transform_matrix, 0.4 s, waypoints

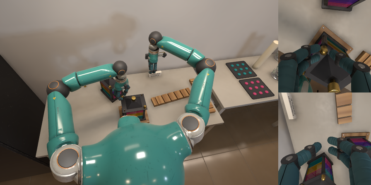R 505 -244 244, 0 1 -100, -100 8 0, 12, tips 0 -15 145, 12 14 146, -12 14 146. L 394 -26 187, 0 1 -100, 49 -87 0, 17, tips 0 18 145, 12 -16 146, -12 -17 146. Base. Camera -148 50 953, 56 -19 -80, -28 -96 3
right matrix: -0.076 -0.997 0.001 0.505 -0.997 0.076 0.008 -0.244 -0.008 0.000 -1.000 0.244; gripper: 0.012; thumb: 0.000 -0.015 0.145; index: 0.012 0.014 0.146; middle: -0.012 0.014 0.146
left matrix: 0.872 0.489 0.001 0.394 0.489 -0.872 0.006 -0.026 0.003 -0.004 -1.000 0.187; gripper: 0.017; thumb: 0.000 0.018 0.145; index: 0.012 -0.016 0.146; middle: -0.012 -0.017 0.146
base: 0.000 0.000 0.000

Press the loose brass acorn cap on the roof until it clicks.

right matrix: -0.076 -0.997 0.001 0.506 -0.997 0.076 0.008 -0.244 -0.008 0.000 -1.000 0.244; index: 0.012 0.013 0.146; middle: -0.012 0.015 0.146
left matrix: 0.872 0.489 0.000 0.394 0.489 -0.872 0.006 -0.027 0.003 -0.005 -1.000 0.186; gripper: 0.004; thumb: 0.000 0.012 0.145; index: 0.012 -0.011 0.146; middle: -0.012 -0.011 0.146
